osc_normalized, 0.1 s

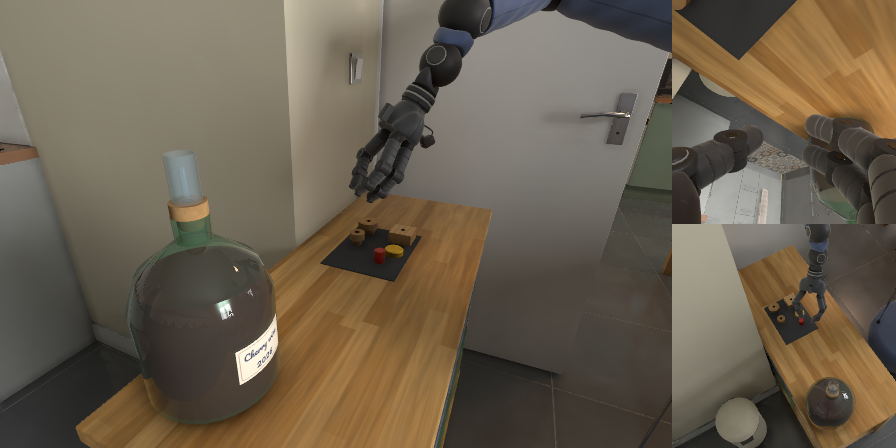R 732 -237 942, 48 29 -83, -52 86 0, 36, tips 0 -30 176, 15 28 178, -15 28 178. Base. Camera 624 461 1171, 21 -89 -41, -97 -23 0

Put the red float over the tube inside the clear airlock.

[-0.053, -0.102, -0.086, -0.010, 0.008, -0.001, 0.52, 0.000, 0.000, 0.000, 0.000, 0.000, 0.000, 0.000, 0.000, 0.000, 0.000, 0.000, 0.000]
